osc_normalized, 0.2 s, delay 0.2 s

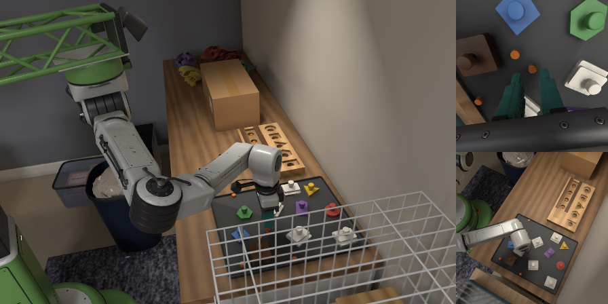R 651 -292 62, 0 0 -100, 39 92 0, 24. Base. Camera 213 -928 852, 38 73 -57, 86 -50 -7

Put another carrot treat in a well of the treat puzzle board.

[0.006, -0.007, -0.102, 0.000, 0.000, 0.000, 0.48, 0.000, 0.000, 0.000]
